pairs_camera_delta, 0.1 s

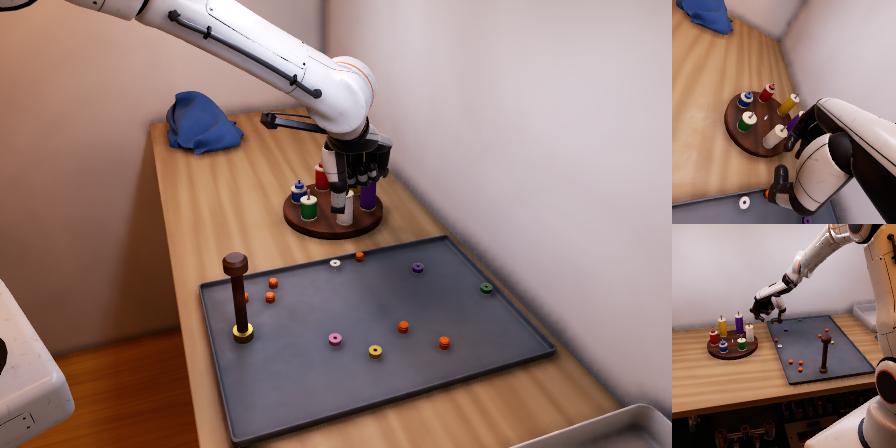R 14 -41 986, 0 83 56, 21 -55 81, 12, tips 24 43 154, 25 91 156, 9 62 105, -14 57 94, -31 56 84. Base. Camera 603, 1 -85 -53

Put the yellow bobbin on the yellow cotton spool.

position x=+8 y=+35 z=-39 rotation rx=-0.5 ry=+2.8 rz=+2.2 grip=+1 thumb thumb_x=+0 thumb_y=+0 thumb_z=+0 index index_x=+0 index_y=-1 index_z=+0 middle middle_x=+0 middle_y=+1 middle_z=+0 ring ring_x=+0 ring_y=+0 ring_z=+0 little little_x=+0 little_y=-1 little_z=+1 | base forward=+0 left=+0 turn_left=+0.0
